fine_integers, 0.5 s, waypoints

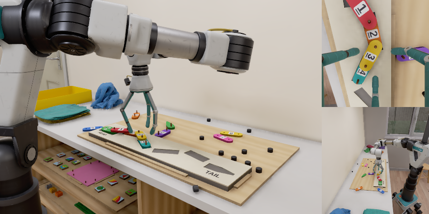R 392 -257 61, -1 -2 -100, 40 -92 1, 78, tips 0 -46 199, 39 23 199, -39 22 200. Base. Camera -555 -499 409, 95 17 -26, 17 -98 -2
39201,-25657,6120,30613,6416,-192,7796,0,-4575,19937,3925,2264,19919,-3908,2246,19973,0,0,0

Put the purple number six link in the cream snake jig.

44629,-30298,7086,31154,-3653,-88,8611,0,-4912,19933,4262,2419,19911,-4227,2430,19971,-15,4,-1
